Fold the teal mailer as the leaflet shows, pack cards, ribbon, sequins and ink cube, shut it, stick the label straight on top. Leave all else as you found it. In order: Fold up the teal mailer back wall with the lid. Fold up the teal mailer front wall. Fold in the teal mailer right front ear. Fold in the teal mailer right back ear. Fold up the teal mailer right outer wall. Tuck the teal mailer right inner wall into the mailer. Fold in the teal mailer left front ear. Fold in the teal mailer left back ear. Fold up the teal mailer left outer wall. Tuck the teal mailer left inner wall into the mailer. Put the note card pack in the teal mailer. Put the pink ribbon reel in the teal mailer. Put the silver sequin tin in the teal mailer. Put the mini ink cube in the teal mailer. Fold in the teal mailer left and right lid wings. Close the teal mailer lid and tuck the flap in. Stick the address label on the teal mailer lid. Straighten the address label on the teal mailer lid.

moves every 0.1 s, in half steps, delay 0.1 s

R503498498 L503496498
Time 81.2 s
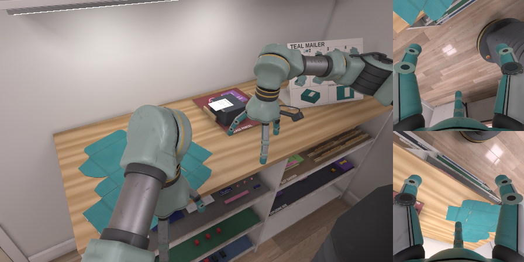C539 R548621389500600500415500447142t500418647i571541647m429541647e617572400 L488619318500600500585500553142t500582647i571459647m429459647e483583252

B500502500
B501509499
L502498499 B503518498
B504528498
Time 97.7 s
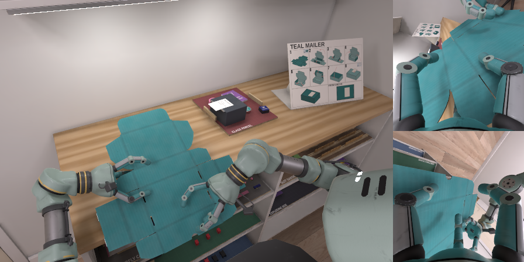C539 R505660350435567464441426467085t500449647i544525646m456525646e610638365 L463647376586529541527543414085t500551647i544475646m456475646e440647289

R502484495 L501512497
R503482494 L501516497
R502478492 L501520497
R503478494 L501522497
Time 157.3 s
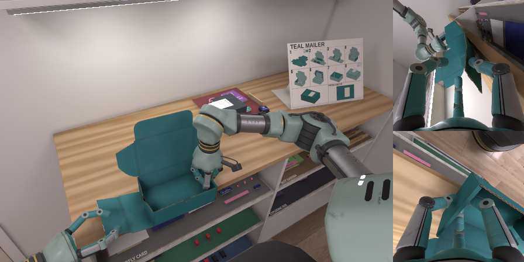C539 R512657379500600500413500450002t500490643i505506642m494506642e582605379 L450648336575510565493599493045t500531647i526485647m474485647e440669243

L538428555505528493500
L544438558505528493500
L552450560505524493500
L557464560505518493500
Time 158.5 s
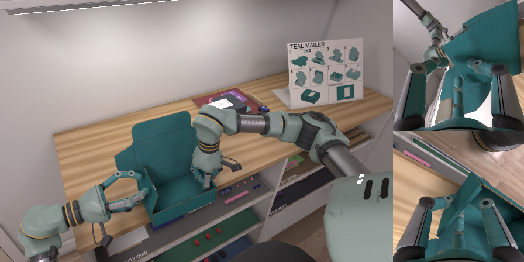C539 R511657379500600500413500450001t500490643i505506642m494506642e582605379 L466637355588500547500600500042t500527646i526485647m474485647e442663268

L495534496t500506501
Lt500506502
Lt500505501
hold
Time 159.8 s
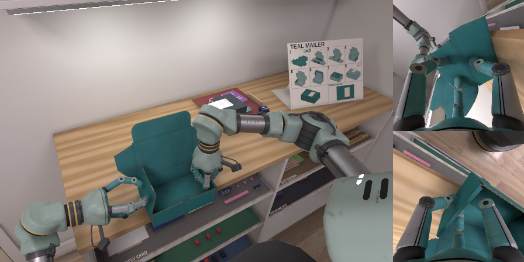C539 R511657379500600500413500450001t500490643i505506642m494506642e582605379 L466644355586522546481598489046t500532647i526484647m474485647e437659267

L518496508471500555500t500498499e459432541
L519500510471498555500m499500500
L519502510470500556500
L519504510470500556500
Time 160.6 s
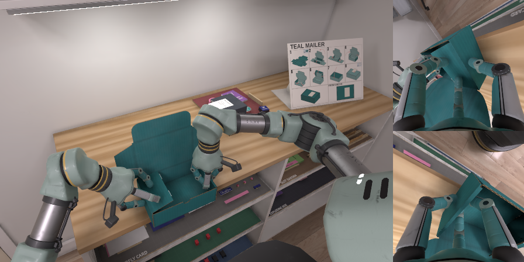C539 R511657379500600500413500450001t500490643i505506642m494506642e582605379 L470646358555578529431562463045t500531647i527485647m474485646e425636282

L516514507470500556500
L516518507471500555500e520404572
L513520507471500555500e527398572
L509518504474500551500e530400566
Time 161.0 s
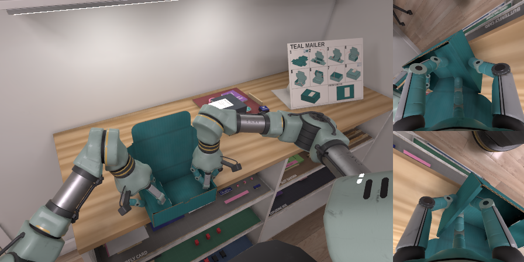C539 R511657379500600500413500450001t500490643i505506642m494506642e582605379 L472648358532593516418536456045t500531647i527485647m474485646e426621293

L506516503477498545500m500501501e534418557
L504512503484498532500e527438540
L503506501e518464524
Le508484509
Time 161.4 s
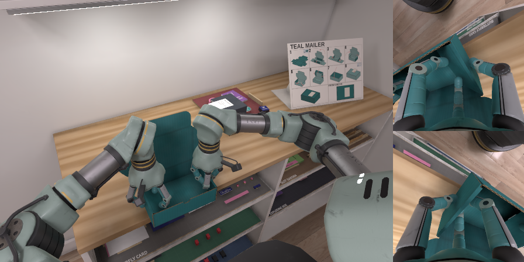C539 R512657379500600500413500450001t500490643i505506642m494506642e582605379 L473652359504600502412504452045t500531647i527485647m474485647e431607302

Lm499501500
hold
hold
L499504498t500496500i496502500m504503500
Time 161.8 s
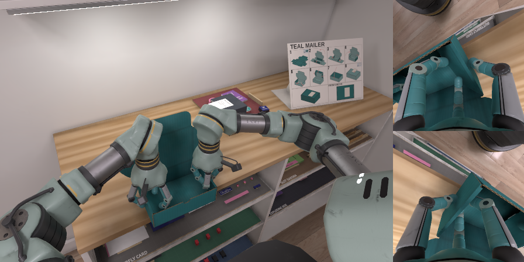C539 R511657379500600500413500450001t500490643i505506642m494506642e582605379 L473652359500600500412501452045t500531647i527485647m474485647e432605303

L495510496t500495500m505503500
L493516495t500498500i496503500
L493518495t500501500i496503500m506504499
L493514495i496503500m506504499
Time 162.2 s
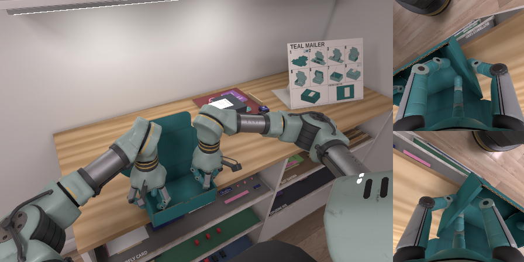C539 R511657379500600500413500450001t500490643i505506642m494506642e582605379 L472653358501600500412501452038t500527647i523487647m477486647e431606302

L493510495i495503500
L494506494i495503500m505503500
L495506496i495503500m504503500
L495506496i495503500m504503500
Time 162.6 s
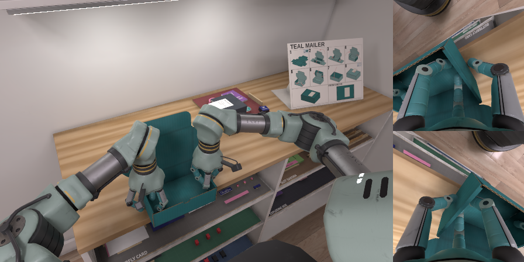C539 R511657379500600500413500450001t500490643i505506642m494506642e582605379 L471656358501600500412501452031t500529647i518489647m482489647e430607301

L493506495i495504499m505504499
L490508494i494505499m505505499
L490508494i494505499m505505499
L490508494498500501500i494506499m505506499
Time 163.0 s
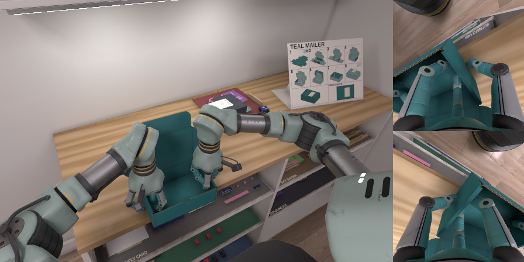C539 R512657379499600500413500450002t500490643i505506643m494506642e582605379 L471656358501600501412501452029t500529647i515488648m485488648e430608301

Li494507499m505506499
Li493508498m506507499
Li493509498m506508498
Li492509497m507509498
Li492510497m508509498
Lm508509497
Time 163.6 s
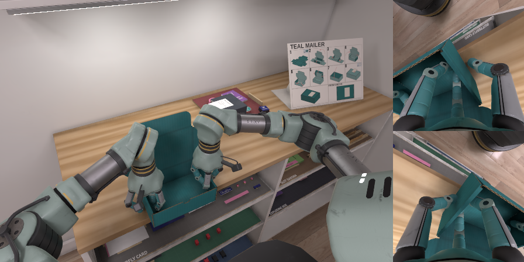C539 R512657379499600500413500450002t500490643i505506643m494506642e582605379 L470656357501600500412501453025t500529647i511488650m488488649e430608300

Lt500494498i489512493m510511493
Lt500483494i476519482m523519483
Lt500474488i466525469m533524470
Lt500478488i467525468m532524469
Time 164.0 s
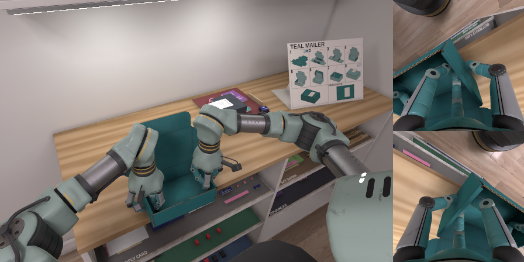C539 R511657379499600500413499450002t500490643i504507643m495506642e582605379 L470657357501600500412501453009t500519644i505493647m494493647e430608300

Lt500482490i468520470m531519471
Lt500485492m531516473
R503512498t500516491i482487486m518487486
R503510498t500505497i493495496m507495496
R503506498t500499500i501500500m499500500 Lt500484491i468517471m531516472
R503504498t500498500i502501500m499501500
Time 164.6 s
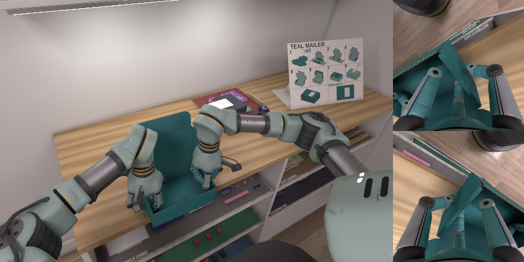C539 R511657379500600500413500450003t500490643i505507643m494507643e582605379 L470657357501600500412501453001t500515642i505499646m495499645e430608300

R503500498t500497500i503501500m498501500
Rt500496501i503500500m497501500
R503492498t500485502i517506502m485506502 Lm531516472
R502482499t500484503i523508503m478508503
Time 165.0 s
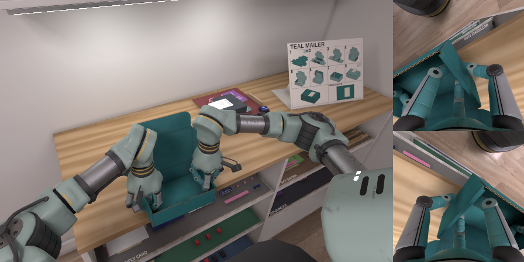C539 R512657379500600500413500450012t500485644i508511643m491510643e582605379 L469657357501600500412501452001t500516642i505499646m495499645e429608300

R502466499t500487502i524508502m477508502
R501448497i519505501m490503502
R501434497t500497501i504500501m499500501
R501426497i496498501
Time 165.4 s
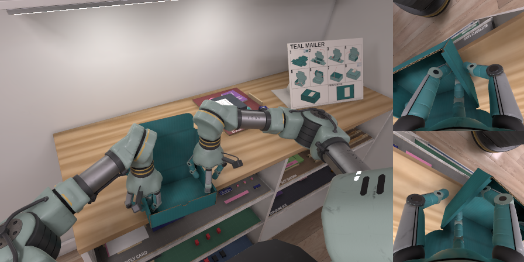C539 R512652379500600500413500450054t500470646i534519646m469517646e582602379 L469657357501600500412500452001t500516643i505500646m496499645e429608300

R499426498t500499500i493497500
R501446497
hold
R501486497
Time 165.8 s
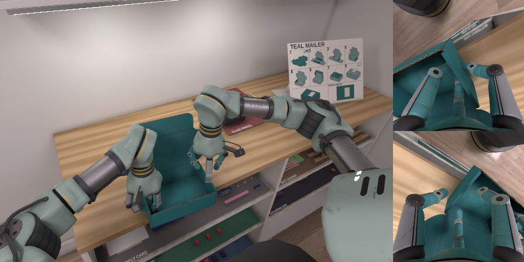C539 R512643379500600500413500450049t500469646i529516647m472516647e581595379 L469657357501600500412500452001t500516643i505500646m496499645e429608300

hold
hold
hold
R494490494493500513500t500491500i507505500m493504500
R490482490488502527500t500482500i515509500m486508500e525542500
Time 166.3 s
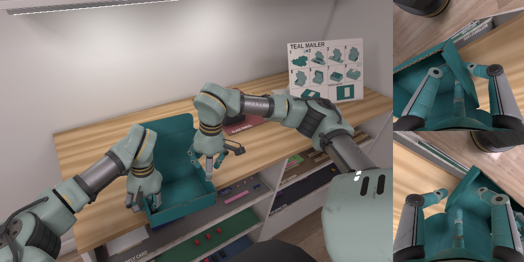C539 R512642379500600500413500450048t500468646i528516646m472516647e581594379 L469657357501600500412500452001t500516643i505500646m496499645e429608300

R482468485477504549500t500476500i521512500m480512500
R478458481468508566500t500475500i523513500m477513500
R474448478461510582500t500480500i519511500m481511500
R469442474456510589500
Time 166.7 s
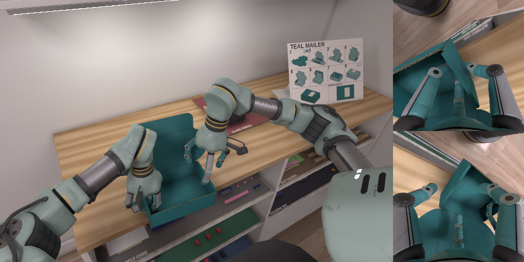C539 R509638377480597490415477453096t500443647i548528647m452528647e587602379 L469657357501600500412500452001t500516643i505500646m496499645e429608300

R466438473453508595500
R464440472449508597500
R459456472450506599500
R455474473450504599500
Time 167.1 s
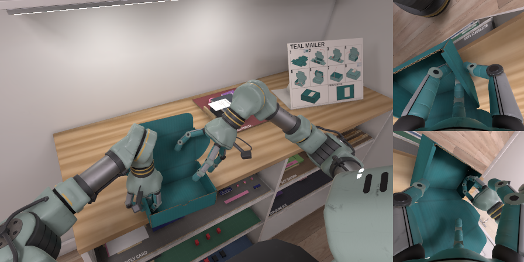C539 R502628372436571471436430468121t500432647i560534647m441534647e597623374 L469657357501600500412500452001t500516643i505500646m496499645e429608300

R445494471452502598500
R434508468456502594500
R417512462469502571500e413634398
R398512454481502543500
